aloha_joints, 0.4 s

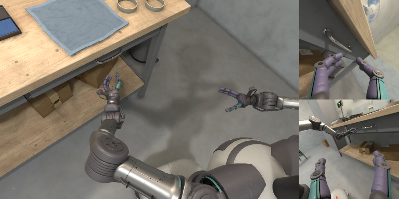R joints 128 79 22 130 30 -28 -41, 280 -127 831, 35 93 -11, 91 -37 -18, 83, tips 0 -50 96, 8 49 97, -8 49 97. L joints 98 50 36 87 118 -54 -61, 498 252 807, 95 -28 10, -28 -71 65, 24, tips 0 18 96, 8 -17 96, -8 -17 96. Torso joints 164. Camera 98 375 1434, 38 -31 -87, -35 -92 18
[1.717, 0.865, 0.626, 1.524, 2.058, -0.941, -1.066, 0.28, 0.000, 0.018, 0.096, 0.008, -0.017, 0.096, -0.008, -0.017, 0.096, 2.233, 1.387, 0.377, 2.262, 0.527, -0.492, -0.722, 1.00, 0.000, -0.050, 0.096, 0.008, 0.049, 0.097, -0.008, 0.049, 0.097, 0.164]

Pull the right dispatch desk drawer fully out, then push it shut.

[1.502, 0.859, 1.063, 1.459, 2.365, -0.724, -1.087, 0.29, 0.000, 0.018, 0.096, 0.008, -0.017, 0.096, -0.008, -0.017, 0.096, 2.240, 1.389, 0.373, 2.264, 0.523, -0.490, -0.715, 1.00, 0.000, -0.050, 0.096, 0.008, 0.049, 0.097, -0.008, 0.049, 0.097, 0.163]
